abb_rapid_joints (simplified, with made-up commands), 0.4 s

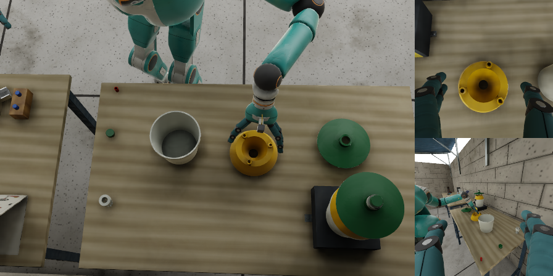R joints 21 51 19 131 122 -62 56, 345 -157 386, 20 98 -7, 98 -19 2, 126, tips 0 -75 146, 12 74 147, -12 74 147. L joints -9 61 27 117 -123 78 -67, 378 540 110, 48 12 -87, 24 -97 0, 126, tips 0 75 145, 12 -74 147, -12 -74 147. Torso joints 470. Base. Camera 769 611 1318, -27 -17 -95, -41 91 -4
T_ROB_R: MoveAbsJ [21.4,51.4,19.4,131.2,122.5,-62.0,56.4], v10, fine, tool0;
T_ROB_R: g_MoveTo 126.1;
T_ROB_R: Set_thumb [0.0,-74.9,145.6];
T_ROB_R: Set_index [11.5,73.6,146.7];
T_ROB_R: Set_middle [-11.5,73.6,146.7];
T_ROB_L: MoveAbsJ [-9.5,61.3,27.4,116.8,-123.2,77.6,-66.9], v10, fine, tool0;
T_ROB_L: g_MoveTo 126.1;
T_ROB_L: Set_thumb [0.0,75.1,145.4];
T_ROB_L: Set_index [11.5,-74.1,146.5];
T_ROB_L: Set_middle [-11.5,-74.1,146.5];
Set_torso [469.8];
Set_base [0.0,0.0,0.0];

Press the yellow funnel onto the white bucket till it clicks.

T_ROB_R: MoveAbsJ [21.4,51.3,19.3,131.2,122.5,-62.0,56.3], v10, fine, tool0;
T_ROB_L: MoveAbsJ [-9.1,57.9,22.0,114.1,-127.9,72.8,-68.1], v150, fine, tool0;
